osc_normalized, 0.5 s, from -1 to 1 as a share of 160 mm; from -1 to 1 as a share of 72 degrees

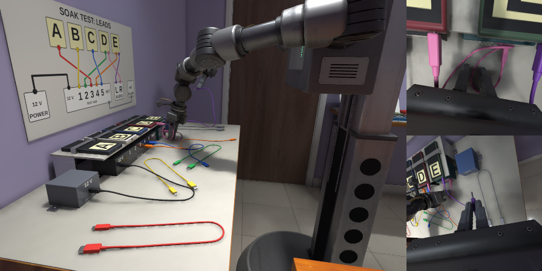R 526 -326 224, 39 29 -87, 0 -95 -31, 8. L 610 -82 18, 25 -4 -97, -15 -99 0, 21. Base. Camera 314 873 321, 15 -95 -29, -99 -16 2

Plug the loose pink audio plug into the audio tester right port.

[0.000, 0.000, 0.000, 0.000, 0.000, 0.000, 1.00, -0.002, 0.000, -0.008, 0.000, 0.000, 0.000, 0.69, 0.000, 0.000, 0.000]
